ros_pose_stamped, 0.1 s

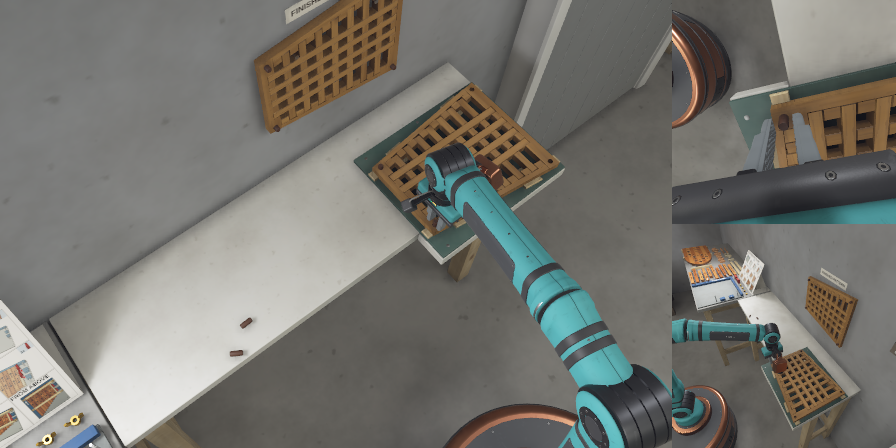R 627 -222 52, 0 0 -100, 99 -13 0, 22. Camera 268 433 1419, 33 -32 -89, -70 -71 -1
pose: {position: {x: 0.6271, y: -0.2216, z: 0.0515}, orientation: {x: 0.750, y: 0.661, z: 0.001, w: 0.001}}
gripper: {position: 0.0218}

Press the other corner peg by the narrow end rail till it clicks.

pose: {position: {x: 0.6269, y: -0.2217, z: 0.0636}, orientation: {x: 0.750, y: 0.661, z: 0.001, w: 0.001}}
